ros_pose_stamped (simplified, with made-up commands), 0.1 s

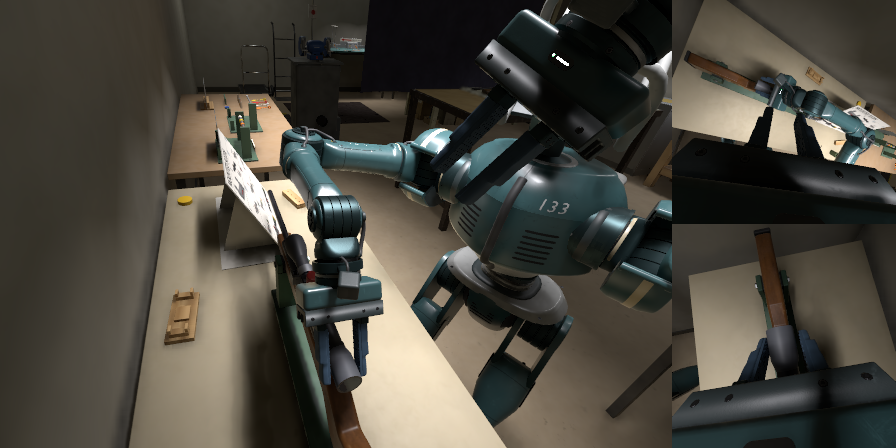R 520 -18 215, 28 47 -84, 92 -39 9, 42. L 454 32 509, 32 -41 -86, -22 -91 35, 30. Base. Camera 727 153 629, -59 -59 -55, -74 67 7
right_pose: {position: {x: 0.5201, y: -0.0182, z: 0.2155}, orientation: {x: -0.793, y: -0.539, z: -0.260, w: 0.119}}
right_gripper: {position: 0.0418}
left_pose: {position: {x: 0.4537, y: 0.0321, z: 0.5093}, orientation: {x: 0.960, y: -0.079, z: 0.181, w: 0.199}}
left_gripper: {position: 0.0303}
base: {forward: 0.0000, left: 0.0000, turn_left: 0.000}

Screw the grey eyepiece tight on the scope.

right_pose: {position: {x: 0.5198, y: -0.0182, z: 0.2146}, orientation: {x: -0.812, y: -0.490, z: -0.154, w: 0.275}}
left_pose: {position: {x: 0.4539, y: 0.0317, z: 0.5092}, orientation: {x: 0.960, y: -0.079, z: 0.180, w: 0.199}}
base: {forward: 0.0001, left: 0.0002, turn_left: 0.000}
